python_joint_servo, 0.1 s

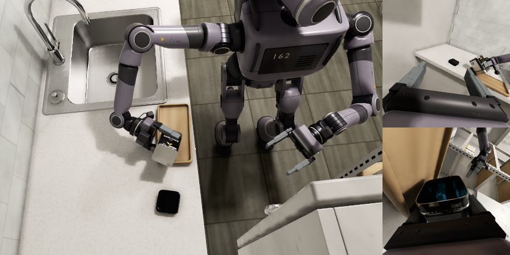R joints -16 112 -34 84 -145 -78 -81, 393 -465 70, 53 83 -17, -44 44 78, 78. L joints 55 9 -49 97 -125 39 2, 510 -126 165, 42 -90 -11, -90 -42 6, 94. Torso joints 335. Camera 799 -415 1063, -43 2 -90, 10 99 -2
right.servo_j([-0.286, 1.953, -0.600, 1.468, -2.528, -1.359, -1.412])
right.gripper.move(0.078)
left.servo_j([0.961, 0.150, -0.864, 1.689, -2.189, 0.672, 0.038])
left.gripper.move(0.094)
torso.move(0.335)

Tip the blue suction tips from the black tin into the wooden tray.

right.servo_j([-0.290, 1.949, -0.586, 1.454, -2.553, -1.373, -1.433])
right.gripper.move(0.067)
